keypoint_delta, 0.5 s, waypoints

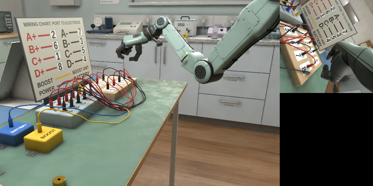R -71 223 1268, -31 89 33, -95 -27 -18, 12, tips 22 35 129, 24 78 131, 7 53 89, -13 48 79. Base. Camera 1084, 0 30 95, 100 -1 0

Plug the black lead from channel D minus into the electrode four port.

R529542479456458552473470530t501502500i500500500m500500500r500500500 B500500500
